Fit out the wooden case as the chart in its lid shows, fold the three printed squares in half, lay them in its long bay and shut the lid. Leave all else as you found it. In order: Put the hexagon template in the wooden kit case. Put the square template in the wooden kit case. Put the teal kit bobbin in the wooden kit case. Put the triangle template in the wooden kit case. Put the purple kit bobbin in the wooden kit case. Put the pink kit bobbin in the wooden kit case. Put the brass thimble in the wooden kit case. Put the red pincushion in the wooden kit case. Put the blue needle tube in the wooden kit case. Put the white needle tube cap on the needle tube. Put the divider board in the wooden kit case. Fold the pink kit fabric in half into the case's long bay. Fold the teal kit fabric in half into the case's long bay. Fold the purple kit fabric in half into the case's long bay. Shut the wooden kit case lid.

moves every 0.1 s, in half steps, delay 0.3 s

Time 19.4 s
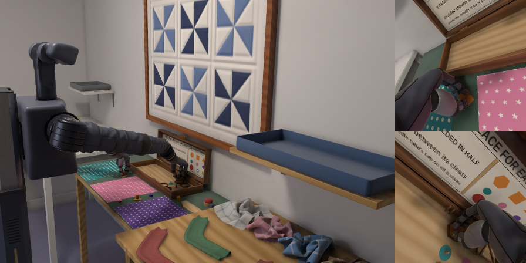C514 R479674705501600501581498558003t515536624i523552625m506557625r490543556l478542551e443604613 L403676731500600500449500414005t516464624i524444625m507444625r490457556l478458551e313606723

R500504498
hold
R500506498
R500508500
hold
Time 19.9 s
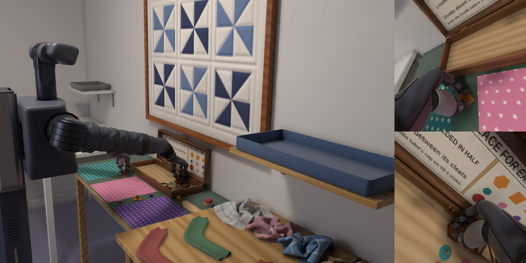C514 R479674705501600501581499558003t515536624i523552625m506557625r490543556l478542551e443604613 L403676731500600500449500414005t516464624i524444625m507444625r490457556l478458551e313606723

R498506498
R500504500
hold
R500506500
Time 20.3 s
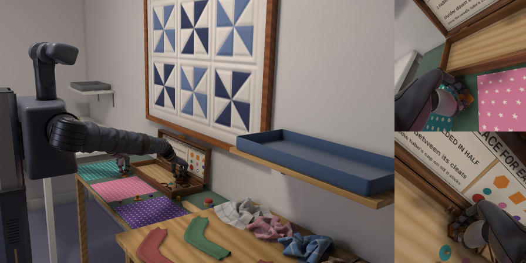C514 R479674705501600501581498558003t515536624i523552625m506557625r490543556l478542551e443604614 L403676731500600500449500414005t516464624i524444625m507444625r490457556l478458551e313606723

hold
R498508500
Lt501489496m499507497
R498508498500502498500
